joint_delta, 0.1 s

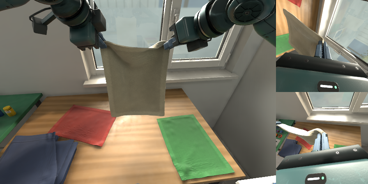R joints 94 44 -58 115 69 -78 -138, 513 -100 1264, 74 40 -54, 48 -88 0, 3. L joints 121 40 -85 110 77 -81 -16, 512 111 1271, 75 -13 -65, 66 7 75, 3. Torso joints 419. Base. Head 0 35. Camera 117 0 1364, 81 0 -58, 0 -100 0

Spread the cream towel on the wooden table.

R500500500500501501499497 L500500500500500500501501 B500500500
